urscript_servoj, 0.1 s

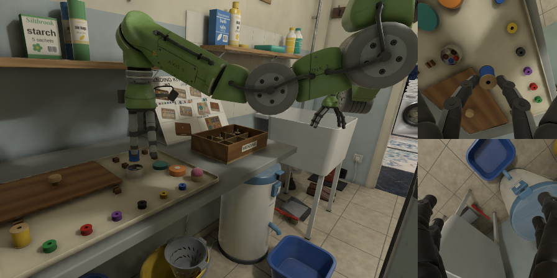R joints 61 9 23 81 119 149 11, 292 -583 62, 0 0 -100, 68 73 0, 126, tips 18 -74 147, 18 74 147, -18 74 147, -18 -74 147. L joints 26 -12 68 57 118 150 62, 459 384 131, 0 1 -100, -87 49 0, 126, tips 18 103 128, 18 -105 127, -18 -18 155, -18 21 155. Torso joints 812. Base. Camera -33 688 331, 63 -71 -31, -74 -67 5
servoj([1.0716, 0.1510, 0.4037, 1.4165, 2.0827, 2.5962, 0.1934]) # right
rq_move(0) # right
set_thumb([0.018, -0.074, 0.147]) # right
set_index([0.018, 0.074, 0.147]) # right
set_middle([-0.018, 0.074, 0.147]) # right
set_ring([-0.018, -0.074, 0.147]) # right
servoj([0.4564, -0.2069, 1.1940, 1.0035, 2.0556, 2.6192, 1.0898]) # left
rq_move(0) # left
set_thumb([0.018, 0.103, 0.128]) # left
set_index([0.018, -0.105, 0.127]) # left
set_middle([-0.018, -0.018, 0.155]) # left
set_ring([-0.018, 0.021, 0.155]) # left
set_torso([0.812])
set_base([0.000, 0.000, 0.0000])

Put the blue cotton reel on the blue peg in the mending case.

servoj([1.0716, 0.1576, 0.3910, 1.4252, 2.0771, 2.6036, 0.1871]) # right
servoj([0.3241, -0.2720, 1.2323, 1.0354, 2.0398, 2.6454, 1.2115]) # left
set_index([0.018, -0.106, 0.126]) # left
set_middle([-0.018, -0.017, 0.154]) # left
set_ring([-0.018, 0.019, 0.155]) # left
set_base([0.000, 0.000, -0.0001])
